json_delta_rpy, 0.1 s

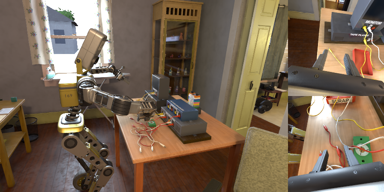R 410 -178 857, -4 70 -71, 100 6 0, 45. L 454 366 999, 74 -20 -64, -26 -96 0, 47. Base. Camera 27 -1261 1409, 33 89 -31, 94 -34 2

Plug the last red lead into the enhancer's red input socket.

{"right": {"position": {"x": 0.4, "y": 0.5, "z": -2.1}, "rotation": {"roll": -0.9, "pitch": 0.2, "yaw": 0.5}, "grip": 0.16}}
